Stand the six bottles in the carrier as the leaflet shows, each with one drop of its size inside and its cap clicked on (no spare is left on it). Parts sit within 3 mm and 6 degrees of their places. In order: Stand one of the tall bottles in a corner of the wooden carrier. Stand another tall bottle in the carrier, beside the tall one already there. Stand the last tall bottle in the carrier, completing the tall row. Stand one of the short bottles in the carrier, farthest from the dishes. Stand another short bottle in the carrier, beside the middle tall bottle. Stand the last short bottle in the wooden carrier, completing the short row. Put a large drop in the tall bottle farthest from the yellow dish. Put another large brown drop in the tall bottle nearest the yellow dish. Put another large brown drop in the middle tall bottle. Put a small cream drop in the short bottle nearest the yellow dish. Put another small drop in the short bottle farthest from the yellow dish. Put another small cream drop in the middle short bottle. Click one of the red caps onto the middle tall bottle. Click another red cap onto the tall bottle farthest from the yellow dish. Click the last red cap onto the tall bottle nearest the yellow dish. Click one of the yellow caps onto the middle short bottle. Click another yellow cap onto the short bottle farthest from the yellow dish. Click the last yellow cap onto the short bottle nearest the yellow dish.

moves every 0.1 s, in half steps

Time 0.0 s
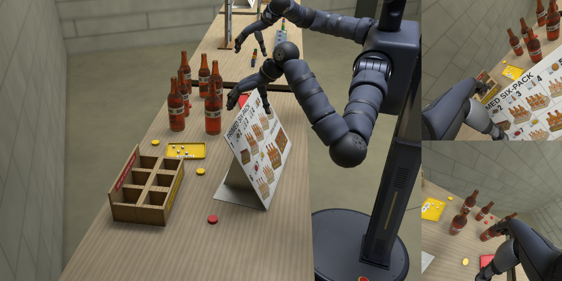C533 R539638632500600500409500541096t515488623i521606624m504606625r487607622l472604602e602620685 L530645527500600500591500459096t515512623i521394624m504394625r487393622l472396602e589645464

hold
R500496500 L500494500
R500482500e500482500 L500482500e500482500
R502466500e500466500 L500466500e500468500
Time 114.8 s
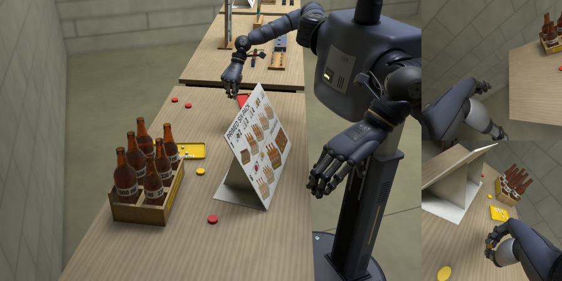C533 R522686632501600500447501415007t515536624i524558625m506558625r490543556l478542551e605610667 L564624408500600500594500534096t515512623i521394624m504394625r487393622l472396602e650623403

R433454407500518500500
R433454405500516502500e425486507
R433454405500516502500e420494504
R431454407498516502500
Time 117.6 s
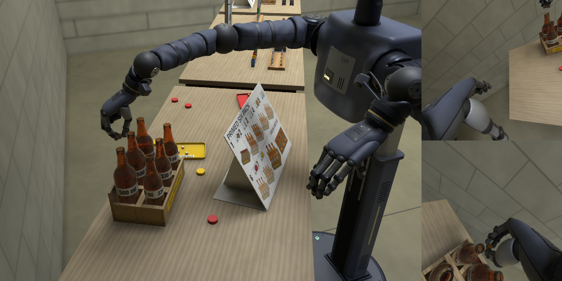C533 R432648494501600500403501476007t515536624i524557625m506557624r490543555l478542551e510600560 L564624408500600500594500534096t515512623i521394624m504394625r487393622l472396602e650623403

R499500504500502502500
R500500502
hold
R500502498
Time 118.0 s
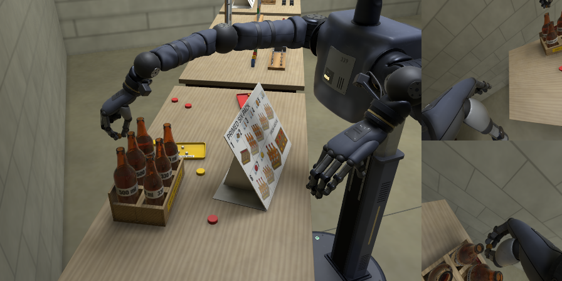C533 R431648494500600500403500477007t515536624i524557625m506557624r490543555l478542551e510600560 L564624408500600500594500534096t515512623i521394624m504394625r487393622l472396602e650623403

R499514496
R499526496
R497532495
R497534495
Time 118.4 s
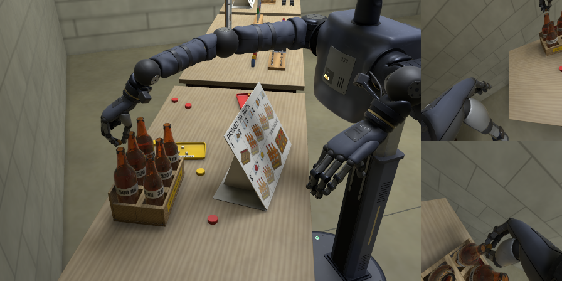C533 R431654493500600500403500477007t515536624i524557625m506557624r490543555l478542551e510603558 L564624408500600500594500534096t515512623i521394624m504394625r487393622l472396602e650623403

R500524498
R502512500
R500504502
hold
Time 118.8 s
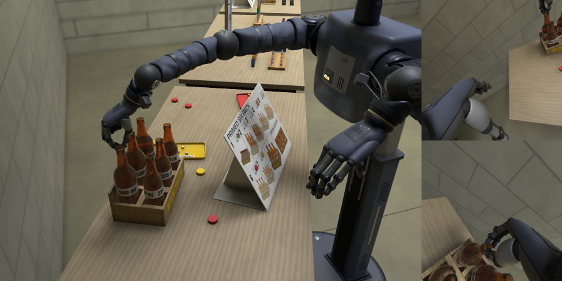C533 R431656493500600500403500477007t515536624i524557625m506557624r490543555l478542551e510605558 L564624408500600500594500534096t515512623i521394624m504394625r487393622l472396602e650623403

hold
Rt501509498m500495498
R500498500t500504499i499498499m500498499
Rt500499500i500501500m500501500
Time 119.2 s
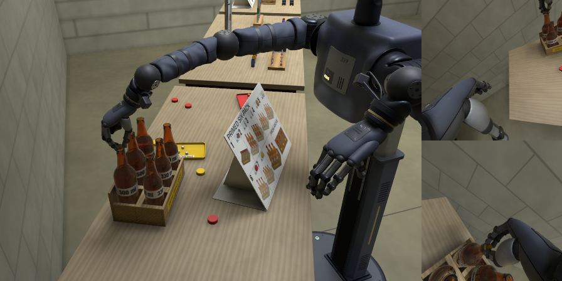C533 R431656493500600500403500477008t515535624i524558625m506557625r490543555l478542551e511605558 L564624408500600500594500534096t515512623i521394624m504394625r487393622l472396602e650623403

R500496502t500499500i500502500m500502500
R502492502t500497500i500503500m500503500
R503488507t500497500i500504500m500504500
R511480525500498500500i500503500m500503500e484476548
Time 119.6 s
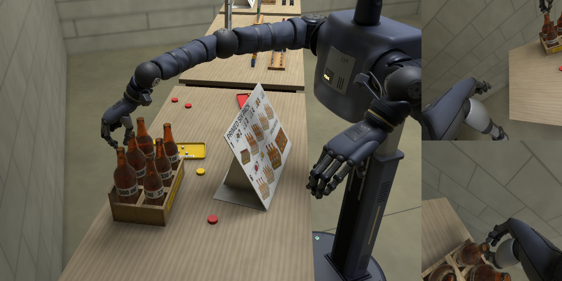C533 R432654494500600500403500477015t515532624i524562625m506562625r490543555l478542551e510604559 L564624408500600500594500534096t515512623i521394624m504394625r487393622l472396602e650623403

R521472549i500502500m500502500r500498504l500498504
R532470576500498500500t500499500i500501500m500501500l500499503
R542474594i500501500r500498507l501498506
R548478608500496498500m500501500r500500504l501500503
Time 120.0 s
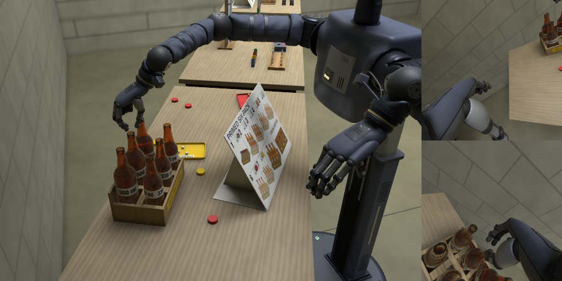C533 R439648511499600500403499475018t515531624i524563625m506563625r490541562l478540556e506597583 L564624408500600500594500534096t515512623i521394624m504394625r487393622l472396602e650623403

R551480612r500500504l500500503
R553482613500496498500l500500502e523482631
R552484615r500500502e532484623
R555494613500496498500r500500502e541498619
